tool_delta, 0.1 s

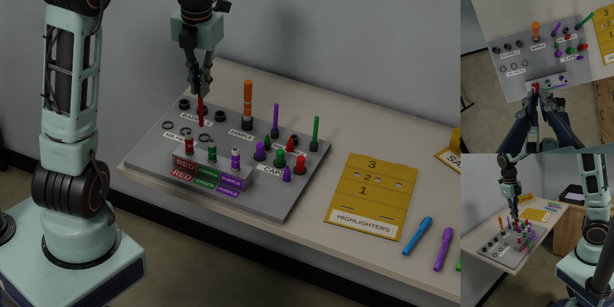R -61 1023 1339, 2 100 1, 89 -1 -45, 10. Base. Camera 1270, 0 67 74, 100 0 0

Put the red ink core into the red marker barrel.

R482481504500499500497 B500500500
